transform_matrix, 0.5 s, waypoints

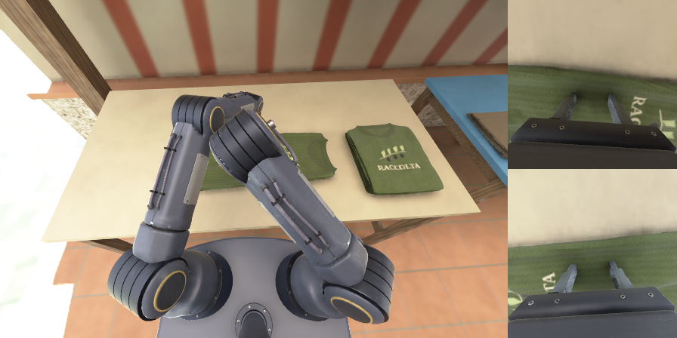R 453 1 18, 0 0 -100, -9 100 0, 60. L 609 15 17, 0 0 -100, 9 -100 0, 60. Base. Camera 42 1 732, 52 0 -86, 1 -100 0
right matrix: -0.996 -0.091 0.000 0.453 -0.091 0.996 0.005 0.001 0.000 0.005 -1.000 0.018; gripper: 0.060
left matrix: 0.996 0.088 0.005 0.609 0.088 -0.996 0.002 0.015 0.005 -0.001 -1.000 0.017; gripper: 0.060
base: 0.000 0.000 0.000

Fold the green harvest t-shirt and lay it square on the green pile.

right matrix: -0.996 -0.091 0.000 0.453 -0.091 0.996 0.005 0.001 0.000 0.005 -1.000 0.014; gripper: 0.052
left matrix: 0.996 0.088 0.004 0.608 0.088 -0.996 0.002 0.015 0.004 -0.002 -1.000 0.013; gripper: 0.052
